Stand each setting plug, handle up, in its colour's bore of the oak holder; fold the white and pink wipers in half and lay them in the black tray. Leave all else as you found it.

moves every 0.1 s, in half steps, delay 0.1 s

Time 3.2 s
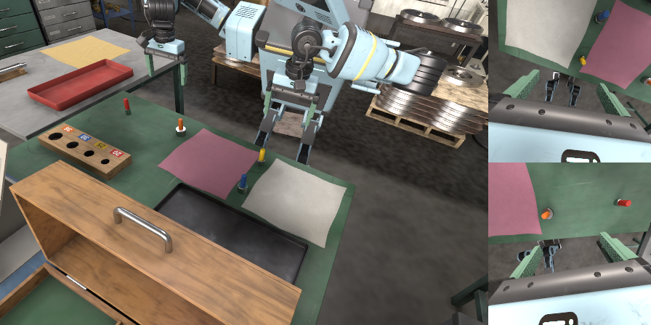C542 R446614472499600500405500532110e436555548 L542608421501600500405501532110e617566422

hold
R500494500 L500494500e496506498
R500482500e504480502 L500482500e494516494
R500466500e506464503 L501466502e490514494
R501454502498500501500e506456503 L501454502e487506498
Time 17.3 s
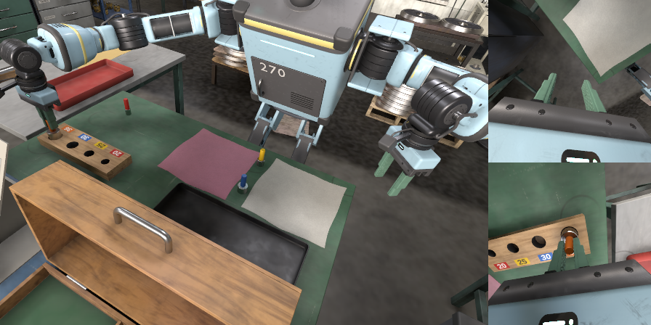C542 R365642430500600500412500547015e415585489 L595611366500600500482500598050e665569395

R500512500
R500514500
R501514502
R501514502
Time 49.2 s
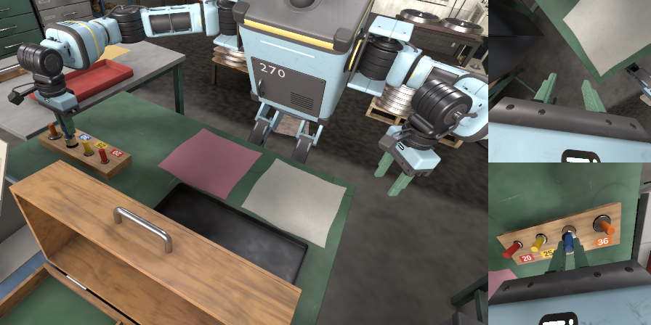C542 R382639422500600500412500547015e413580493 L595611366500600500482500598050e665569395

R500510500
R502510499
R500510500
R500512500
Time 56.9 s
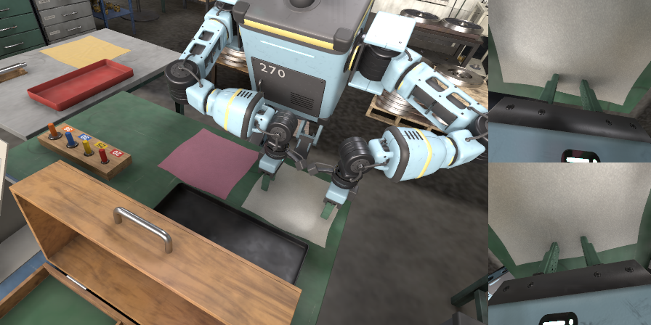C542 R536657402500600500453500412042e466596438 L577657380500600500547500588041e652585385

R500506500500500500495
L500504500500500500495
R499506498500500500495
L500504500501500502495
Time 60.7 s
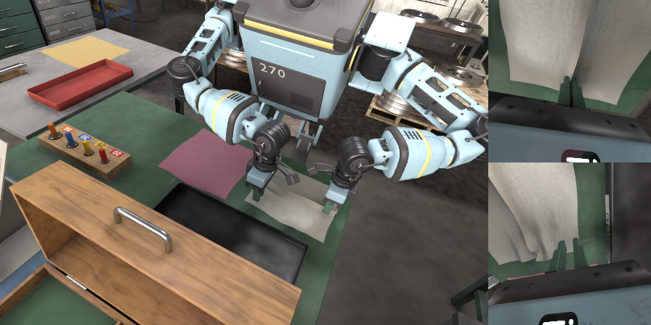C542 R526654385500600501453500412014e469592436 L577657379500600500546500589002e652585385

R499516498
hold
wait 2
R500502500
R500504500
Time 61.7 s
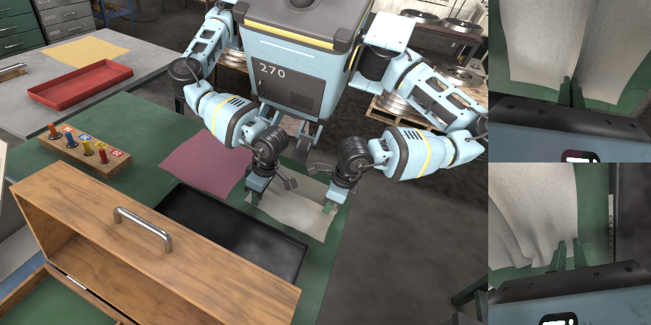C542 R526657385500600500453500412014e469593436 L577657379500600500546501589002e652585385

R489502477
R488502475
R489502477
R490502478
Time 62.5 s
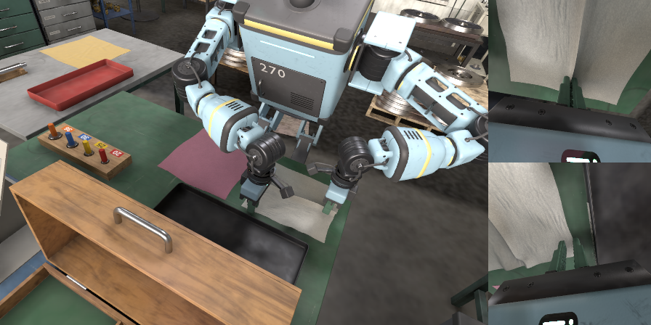C542 R523658378499600501453500412014e472593435 L577657379500600500546501589002e652585385

R499482498499498498500
R500464500
R508460518
R523466542498500501500
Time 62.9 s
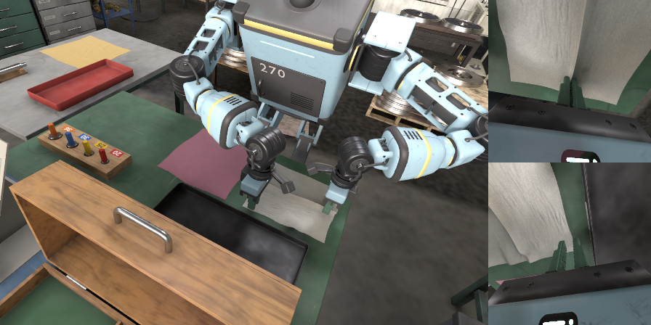C542 R523653378500600500453500412014e471591435 L577657379500600500546500589002e652585385

R534482566
R540496581
R544502588e490510506
R546502587e498508504
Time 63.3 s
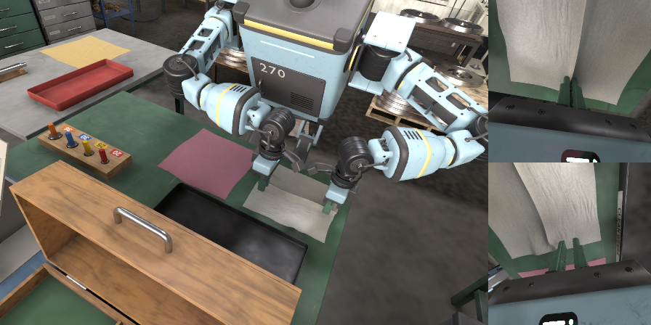C542 R531649394500600499453499412014e466591436 L577657379500600500546500589002e652585385

R546502587e504512502
R547504588e510514501
R543504586
R541506578
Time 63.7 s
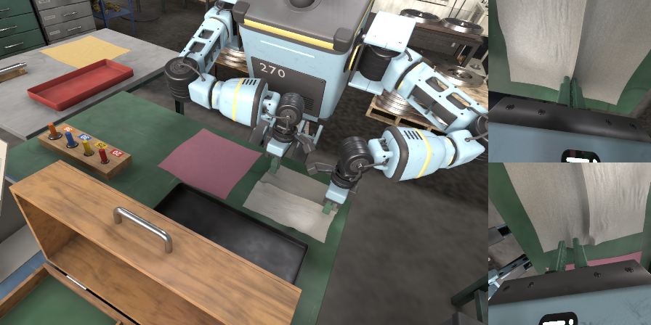C542 R541649413501600499453499412014e466594437 L577657379500600500546500589002e652585385

R529520553
R513532527
R504534507
R501530502
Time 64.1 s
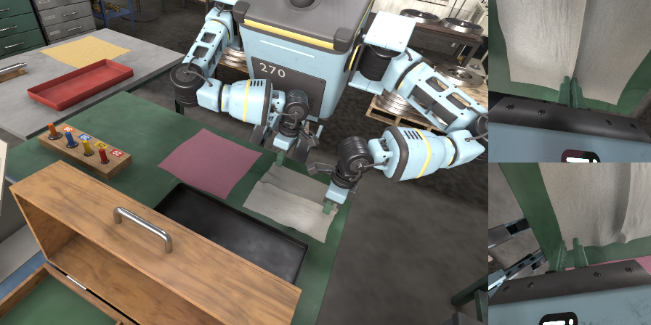C542 R546654423501600499453499412014e469598437 L577657379500600500546500589002e652585385

R500518500
R499506498501500502500
hold
hold
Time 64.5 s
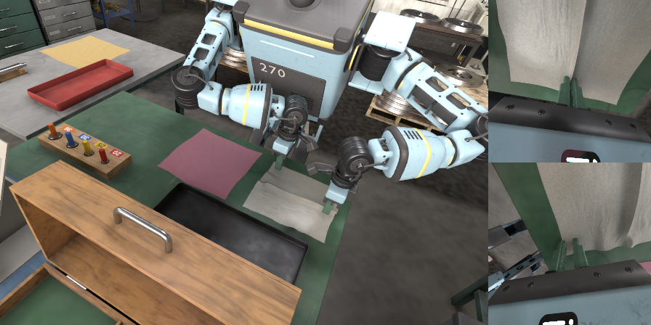C542 R547657423500600499453500412014e470600438 L577657379500600500546501589002e652585385

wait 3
R499504498
R500504500
R503504505
R507502512
R511502519
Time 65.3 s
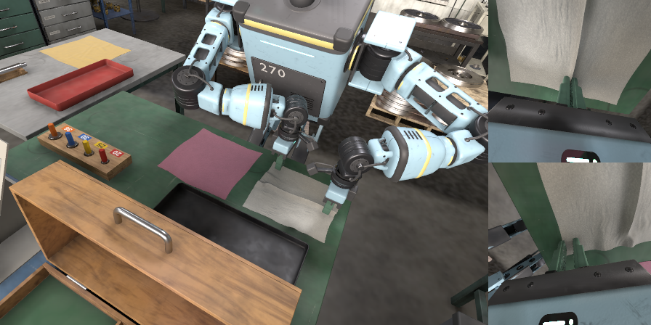C542 R547657424500600499453499412014e470600438 L577657379500600500546500589002e652585385

R512504521
R511502519
R511502519
hold
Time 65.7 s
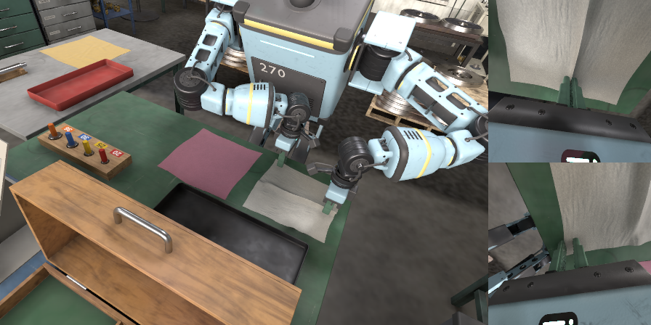C542 R549657427500600499453499412014e472601438 L577657379500600500546500589002e652585385

hold
hold
R501484502502500499500
R502466499502500499508
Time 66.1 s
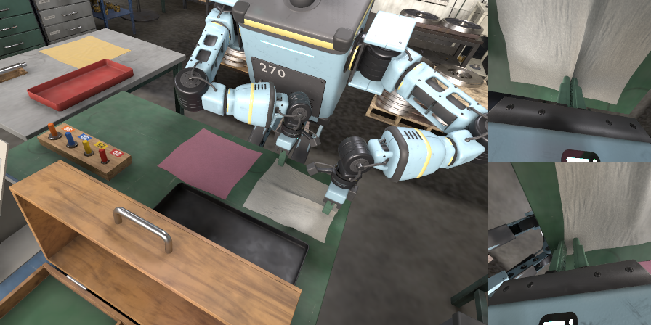C542 R550656428500600499453500412014e472601438 L577657379500600500546500589002e652585385

R491462480503500501500
R479468457503500501515
R465482432502500499500
R458494420501500497512
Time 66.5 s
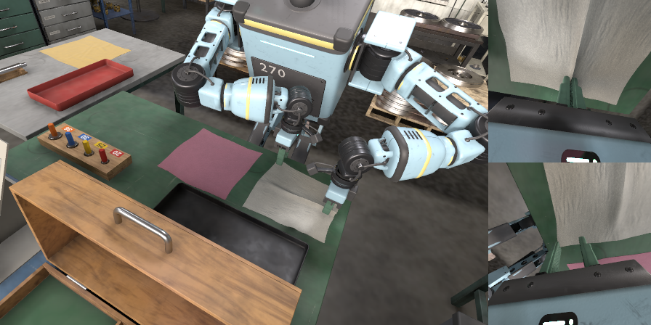C542 R546649422500600501453501412036e471597437 L577657379500600500546501589002e652585385

R456498417
R462504423
R475516450
R487526478
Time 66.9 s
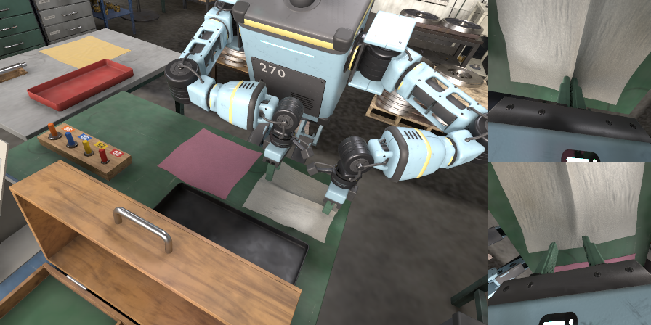C542 R537650405501600501453502412048e467595437 L577657379500600500546500589002e652585385

R497524495
R500512500498500501503e502498499
R500504500
hold
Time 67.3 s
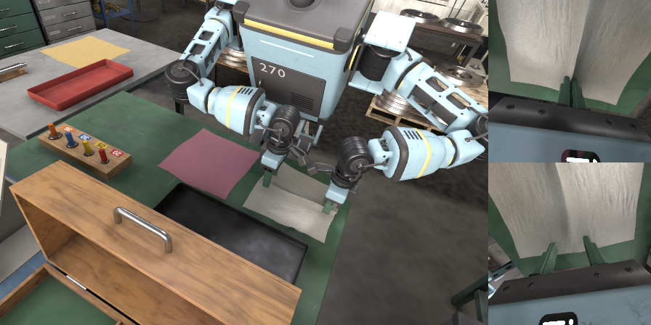C542 R537654404500600501453501412051e467596438 L577657379500600500546500589002e652585385

hold
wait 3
R500508500
R499518498
R499520498
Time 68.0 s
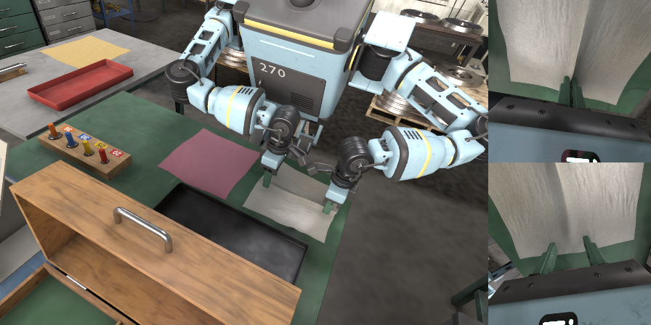C542 R537654404500600501453501412051e467596438 L577657379500600500546500589002e652585385

R500514500
R500508500
R500506500
R500508500500500500495
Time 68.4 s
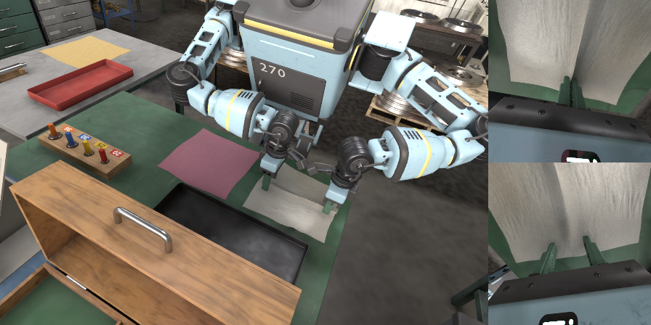C542 R536657403500600500453500412051e467597438 L577657379500600500546500589002e652585385

hold
R500506500500500500495
hold
R500506500500500500495
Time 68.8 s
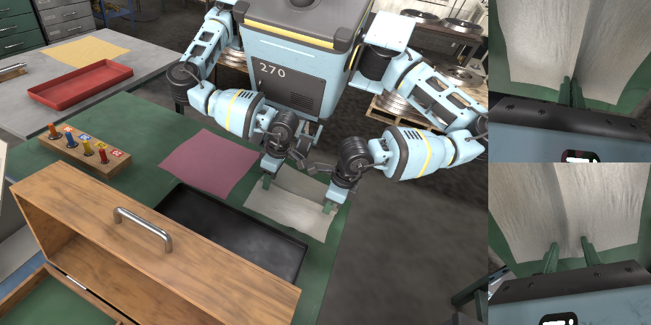C542 R536657403500600500453500412043e467597438 L577657379500600500546501589002e652585385

hold
R500506500500500500495
hold
R499506498500500500495
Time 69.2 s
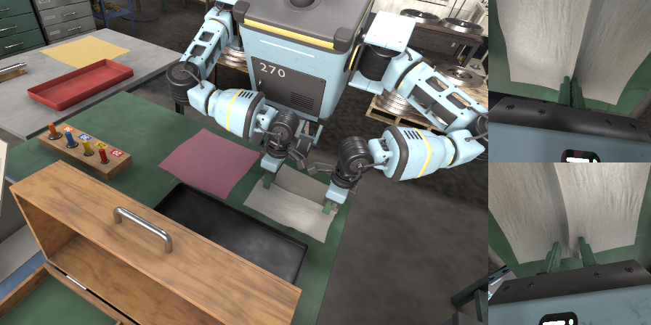C542 R537657404500600500453500412034e467597438 L577657379500600500546501589002e652585385

hold
R499506498500502500495
hold
R500506500500500500495
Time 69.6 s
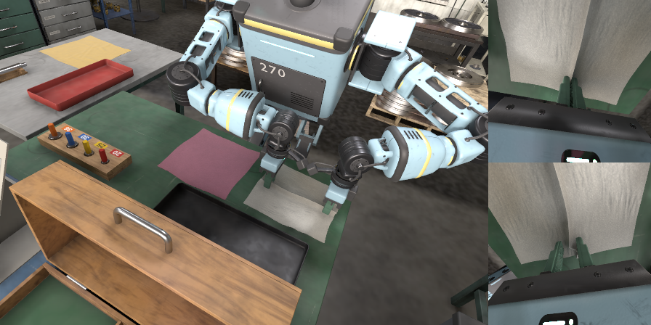C542 R537657403500600500453500412025e467597438 L577657379500600500546501589002e652585385

hold
R500506500501500502495
hold
R498506501500500500495
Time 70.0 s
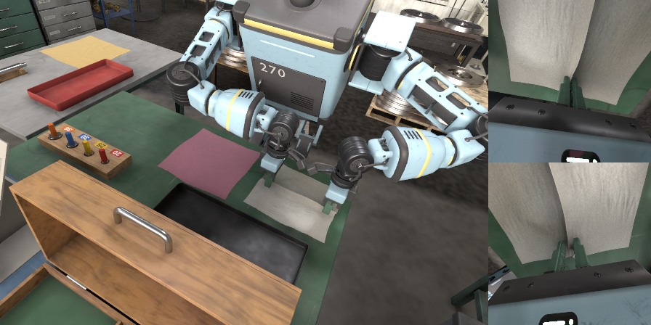C542 R537657403500600500453500412017e467597438 L577657379500600500546501589002e652585385

hold
R497506499500500500496
hold
R498506501502500499497
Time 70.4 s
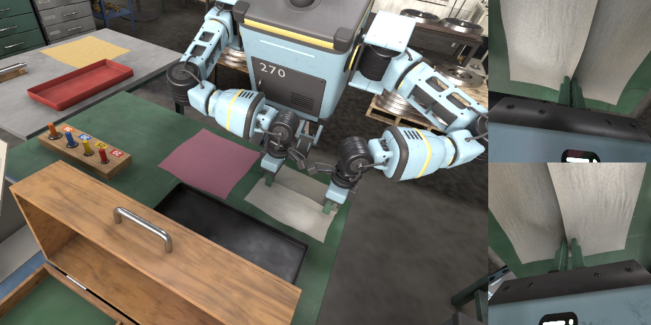C542 R537657403500600500453500412008e467597438 L577657379500600500546501589002e652585385

hold
R498508501501500502497
hold
hold
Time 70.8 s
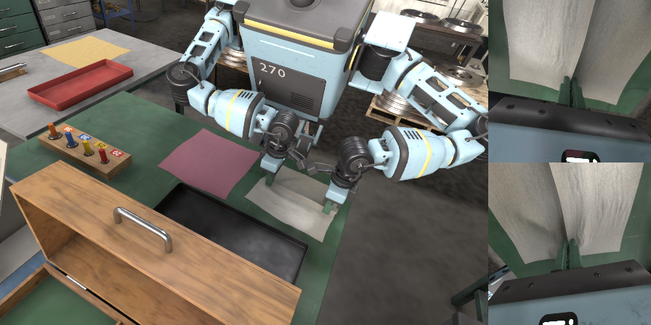C542 R537657403500600500454500411002e467597438 L577657379500600500546501589002e652585385

R498506501500502500504
hold
hold
hold
hold
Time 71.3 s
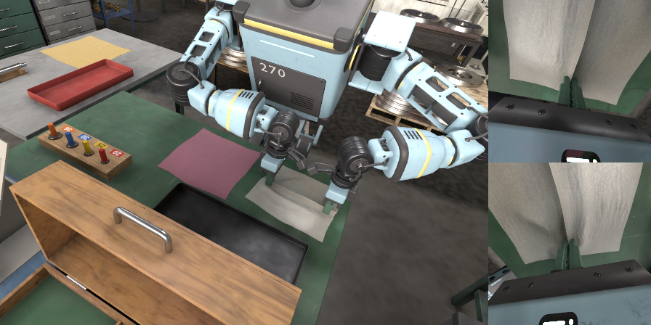C542 R537657403500600500453500412002e467597438 L577657379500600500546501589002e652585385

R500496500500504500514
R498488501502506499522
R499476498502506499500
R497468495500504500495
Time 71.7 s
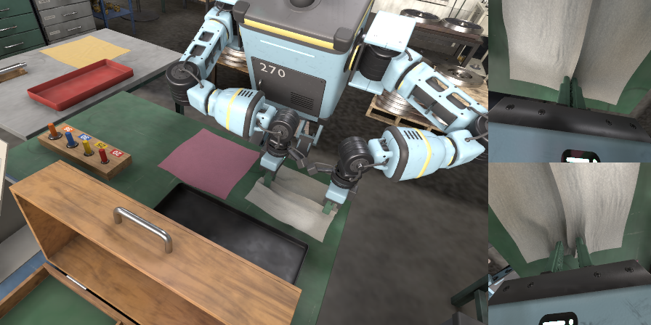C542 R536655404500600500451501413024e467597438 L577657379500600500546500589002e652585385

R488470475500500500500
R473478451500496500495
R464490435500494500500
R463504433
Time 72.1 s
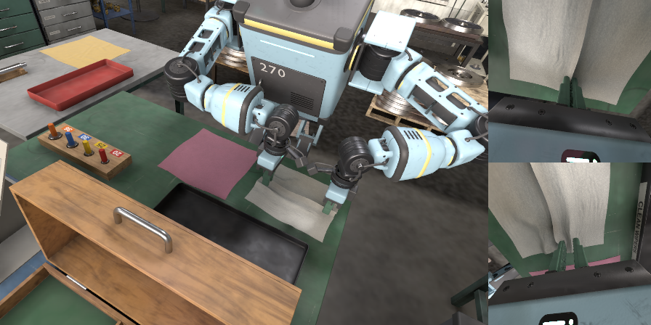C542 R532650396500600500451500413014e466593437 L577657379500600500546500589002e652585385

R475518454500498500500
R490530478500498500500
R499534494
R499528498
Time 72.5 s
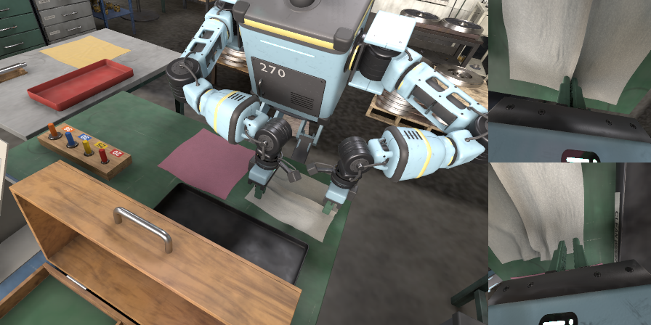C542 R528654388500600501453501412014e468594436 L577657379500600500546500589002e652585385

R500516500
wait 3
R500502500
R500504500
R500506500
R499506498
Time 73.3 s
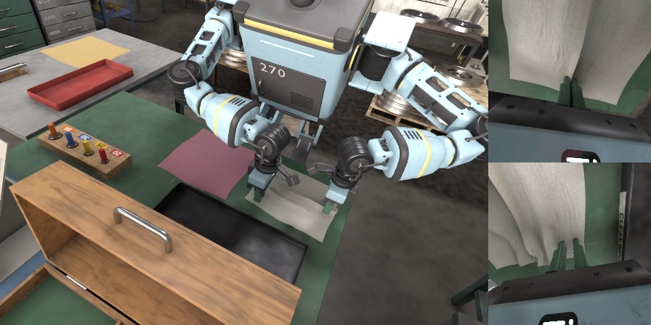C542 R528657388500600500453500412014e468596437 L577657379500600500546500589002e652585385

R495504487
R489504477
R485502470
R482502469
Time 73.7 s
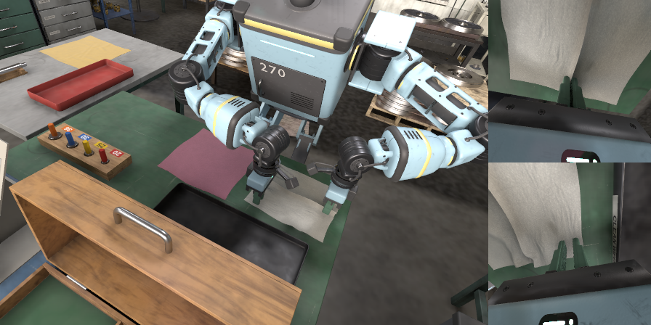C542 R527657385500600501453501412014e469595437 L577657379499600500546501589002e652585385

R485502470
R485502470498500501500
R486502471
R487502473
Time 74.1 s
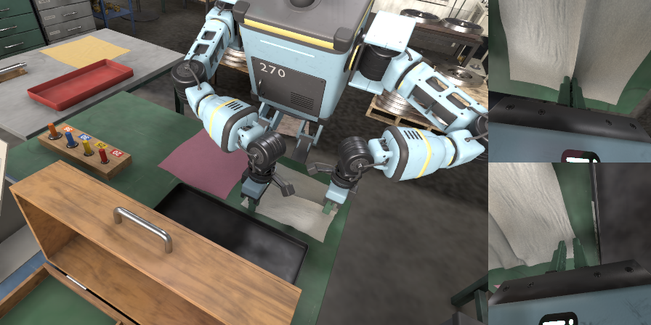C542 R523657378500600501453500412014e472594436 L577657379500600500546501589002e652585385

R493502483
R496502493
R499502498497500499497
R499502498497500499509
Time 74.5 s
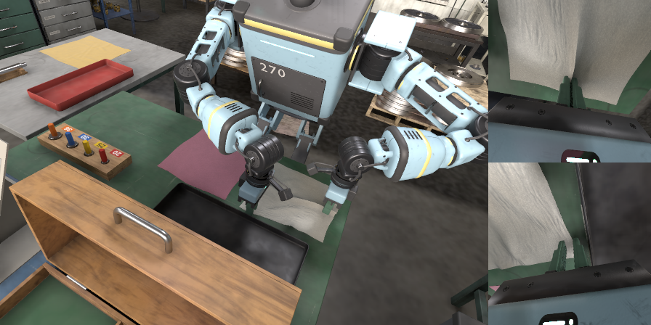C542 R522658376500600500453500412015e473594435 L577657379499600500546501589002e652585385

R500502500500500500500
R500502500
hold
hold
R500482500
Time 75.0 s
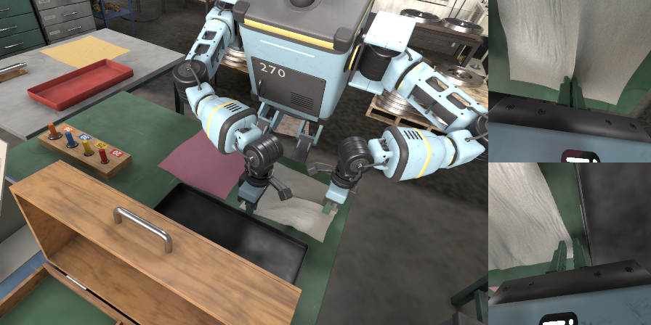C542 R522658376500600500453500412013e473594435 L577657379500600500546500589002e652585385

R502464503500500500505
R508460518
R518466538503500501510
R531478561
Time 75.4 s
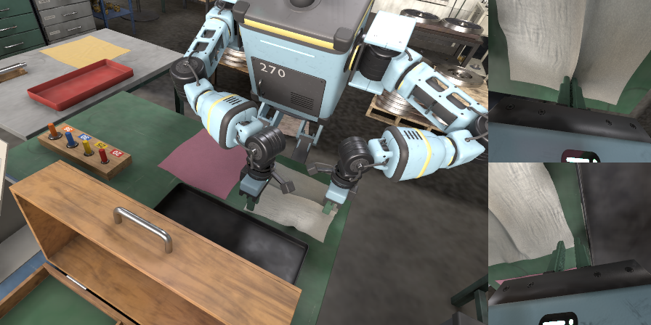C542 R523651377500600499453499412018e471592435 L577657379500600500546500589002e652585385

R541492578500500500508
R544502583e484512509
R540506576
R527516549
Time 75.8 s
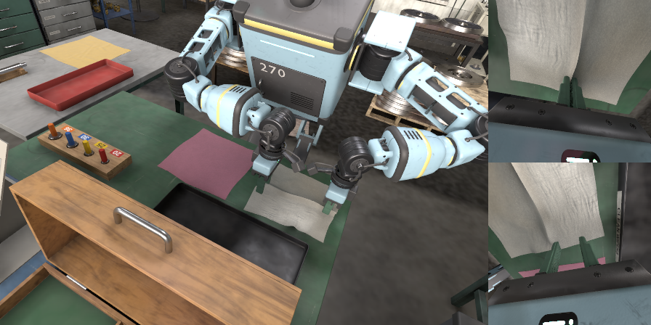C542 R531649393500600499453500412036e467593437 L577657379500600500546500589002e652585385

R510528522
R504524507
R500512500
hold
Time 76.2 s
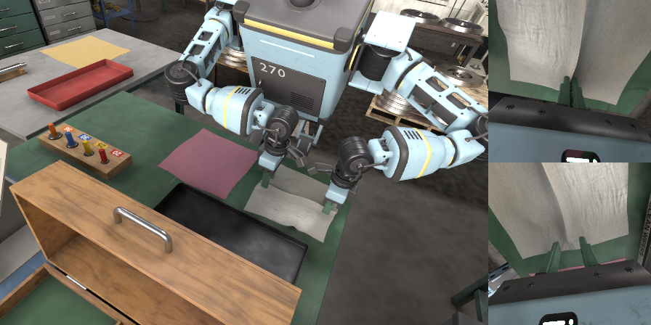C542 R534653400500600500453500412036e467597438 L577657379500600500546500589002e652585385

R500502500
hold
hold
R502502499
R504508500501500502500
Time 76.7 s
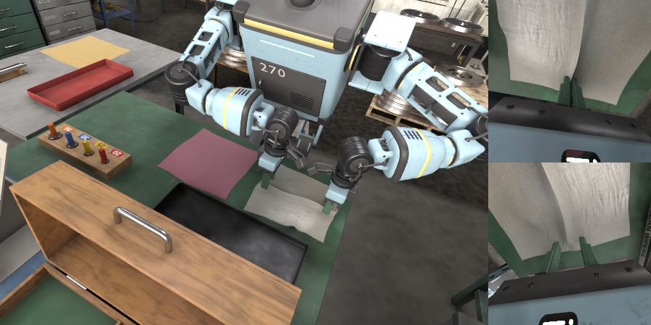C542 R535653400500600500453500412036e467597438 L577657379500600500546500589002e652585385

R508516498
R506520499
R503518501
R502512499
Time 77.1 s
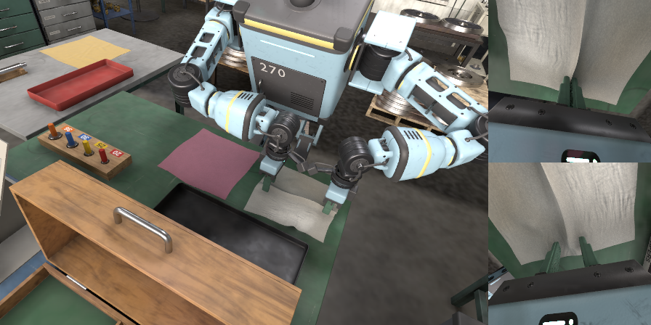C542 R536657400499600500453500412036e468598438 L577657379500600500546500589002e652585385

R502508499
R500508500
R499508498500500500495
R502506499
R500506500500500500495
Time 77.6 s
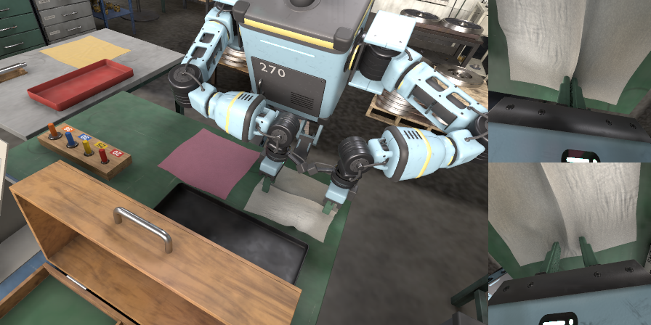C542 R536657400499600500453500412033e469599438 L577657379500600500546501589002e652585385

hold
R499506498500500500495
hold
R499504498500500500495
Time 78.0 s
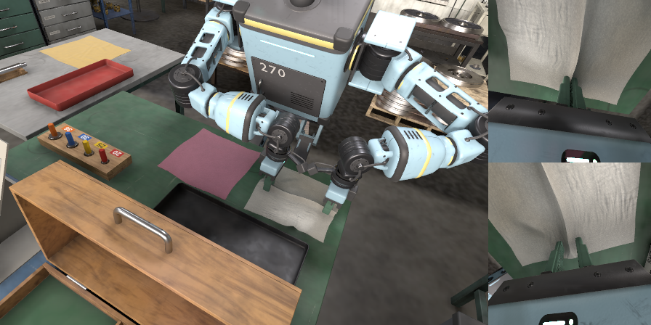C542 R536657400499600500453500412024e469599438 L577657379500600500546501589002e652585385

hold
R500506500500500500495
hold
R500506500500500500495
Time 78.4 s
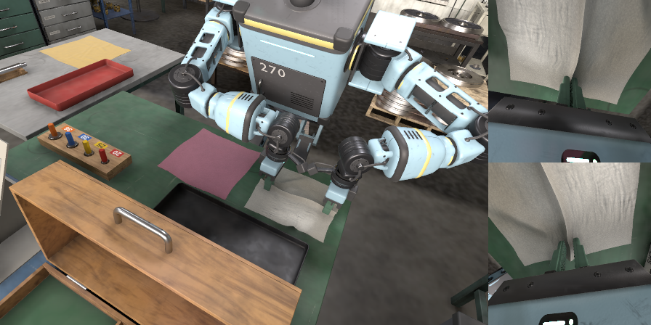C542 R536657400500600500453500412015e469599438 L577657379500600500546501589002e652585385

hold
R499504498500500500497
hold
R499506498500500500497
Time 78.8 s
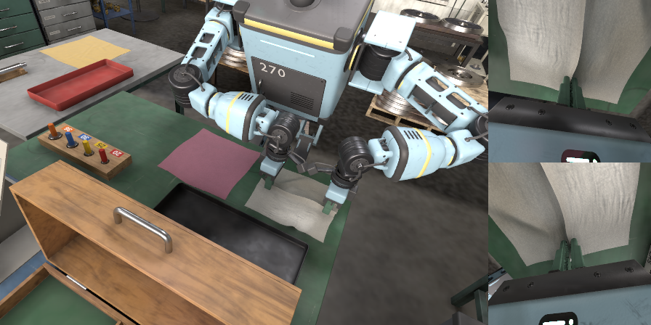C542 R536657400500600500453500412007e469599438 L577657379500600500546501589002e652585385

hold
hold
hold
R499486498500500500497 L502486499
R499464498 L502464499502500499500
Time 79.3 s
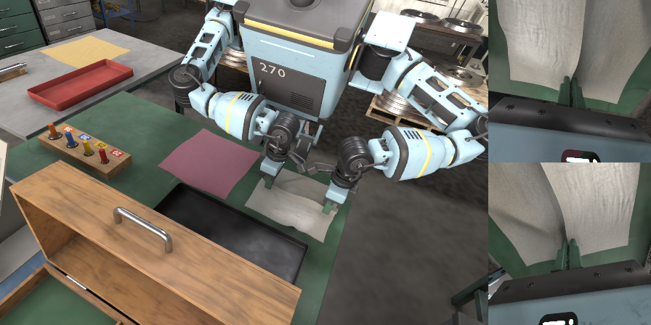C542 R536657400500600500454500411002e469599438 L577657379500600500546501589002e652585385

R500444500500498500500 L500444500
R501436502500496500504 L498434501500498500500
R500428500 L500428500
R501420502497500502500 L502422499497498502500
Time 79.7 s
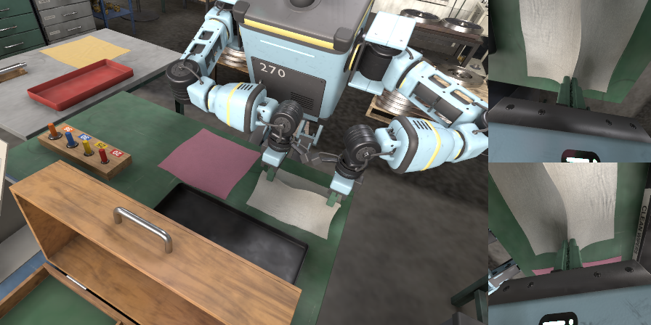C542 R536646400500600500455500411002e468594437 L577646379500600500546500589002e653581385

R500416500495500503500 L499416498495500503500
R497414495493500504500e495428487 L495414496493500504500
R483420480491500505500e489416490 L482420478490500503500
R468430461488500507500e489434497 L467430459489500504500
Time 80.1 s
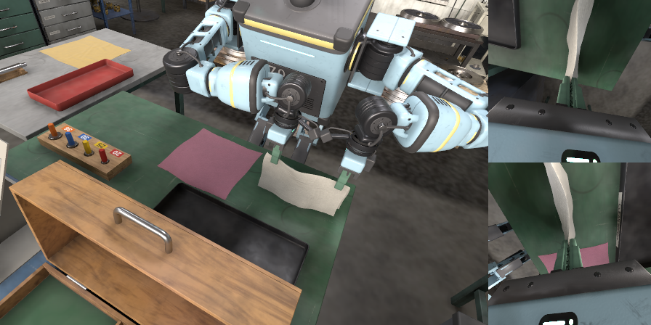C542 R536628399498600496455495411002e467583434 L577627379497600496545505589002e655575386

R451456441487500505500e483460503 L448456440488500507500
R439480424487500505500 L439482427486500508500e452494470
R434494418485500506500 L434496418485500506500e447498469
R434498418485500506500 L433500417485500506500e446502471
